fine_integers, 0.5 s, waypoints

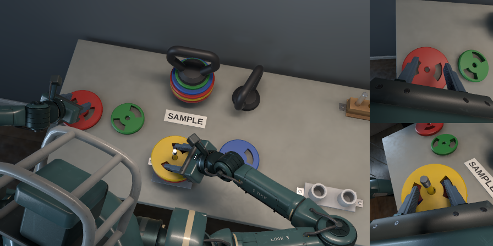R 340 -131 80, 20 73 -66, 96 -26 0, 56. L 458 188 70, 61 -18 -77, -28 -96 1, 56. Base. Camera -74 -231 1335, 38 7 -92, 19 -98 1
33992,-13097,7952,-19683,-15061,-9005,5589,45791,18828,6966,28377,-3999,10189,5581,0,0,0

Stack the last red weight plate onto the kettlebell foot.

34858,-15688,10700,-21077,-14033,-9245,5590,45766,18790,7012,28378,-4000,10187,5581,-2,-3,-1
